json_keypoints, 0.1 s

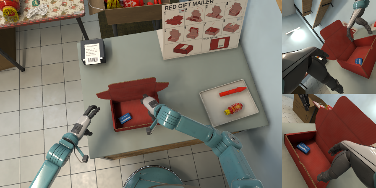R 475 -28 914, -4 4 -100, 95 31 -2, 79, tips 15 0 124, 21 95 126, 4 94 126. L 466 223 937, 28 -32 -90, -81 42 -40, 96, tips 15 12 123, 22 -106 124, 4 -106 126. Base. Camera 235 53 1952, 30 -6 -95, -18 -98 0
{"right": {"points": [479.6, -33.2, 1033.9, 427.5, -43.5, 915.4, 522.2, -13.0, 912.9], "thumb": [15.1, 0.0, 124.5], "index": [21.0, 94.5, 125.7], "middle": [3.9, 94.4, 125.5]}, "left": {"points": [432.4, 261.1, 1045.7, 418.9, 247.0, 913.8, 513.4, 198.4, 960.3], "thumb": [15.0, 12.3, 122.9], "index": [21.5, -106.0, 123.8], "middle": [4.0, -106.4, 125.5]}, "base": [0.0, 0.0, 0.000]}

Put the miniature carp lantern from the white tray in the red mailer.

{"right": {"points": [480.0, -89.1, 1035.7, 423.8, -96.8, 918.2, 521.4, -66.1, 914.1], "thumb": [15.1, -1.7, 124.3], "index": [20.9, 95.7, 125.6], "middle": [3.9, 95.9, 125.4]}, "left": {"points": [432.5, 260.7, 1045.8, 418.9, 246.8, 913.9, 513.4, 198.1, 960.3], "thumb": [14.9, 12.3, 122.9], "index": [21.5, -106.5, 124.3], "middle": [4.6, -105.7, 125.5]}}
